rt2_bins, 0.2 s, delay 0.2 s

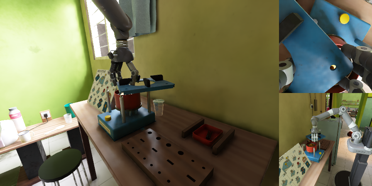R 643 85 273, -3 7 -100, -23 97 8, 90, tips 0 -58 176, 30 34 178, 0 55 178, -30 33 178. Base. Camera 233 -449 400, 67 69 -28, 70 -71 -7

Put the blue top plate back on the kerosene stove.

0 122 164 125 129 128 156 130 128 128 128 128 128 128 128 128 128 128 128 128 128 128 128
